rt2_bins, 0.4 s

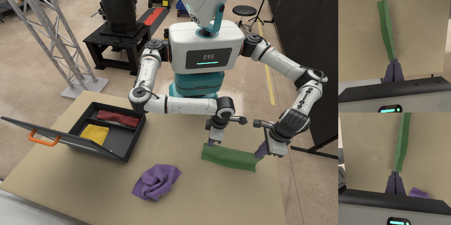R 441 -16 112, 4 -1 -100, 93 -37 4, 2. L 520 186 112, 5 -1 -100, -93 36 -5, 2. Base. Camera 746 -230 780, -61 4 -79, 10 99 -2

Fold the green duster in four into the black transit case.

0 106 137 110 123 116 128 250 107 137 110 123 115 128 250 128 128 128
